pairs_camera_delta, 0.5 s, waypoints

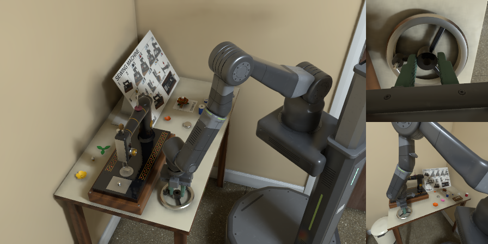R -22 262 1504, 0 74 67, 97 17 -19, 32. Base. Camera 1231, 0 -74 -67

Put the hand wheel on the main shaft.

position x=+7 y=-85 z=-17 rotation rx=-2.7 ry=+12.0 rz=+4.9 grip=-10
